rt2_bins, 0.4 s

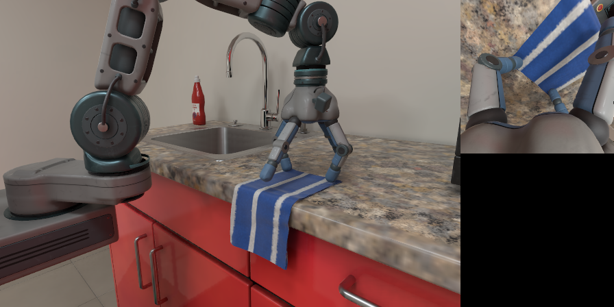R 439 -351 928, -1 0 -100, 0 100 0, 79, tips 0 -49 157, 124 0 138, 0 48 157, -124 0 138. Camera -50 -664 1096, 65 72 -23, 74 -68 -3

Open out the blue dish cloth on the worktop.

0 190 128 128 128 128 128 128 128 128 128 128 128 128 128 128 128 128 128 128
